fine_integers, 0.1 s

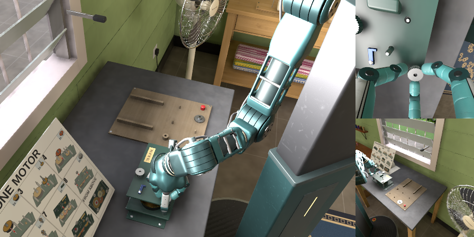R -10 380 96, 0 -1 -100, -86 -52 0, 28, tips 0 -22 151, 19 11 151, -19 11 152. Base. Camera -456 617 892, 63 -34 -70, -40 -91 9
-1000,37991,9564,27301,-15426,18,2762,0,-2234,15149,1894,1093,15103,-1916,1106,15190,0,0,0

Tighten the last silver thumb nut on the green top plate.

-971,37876,9545,30156,-8632,-99,2960,0,-2285,15147,1994,1193,15203,-2066,1177,15191,15,-17,-2
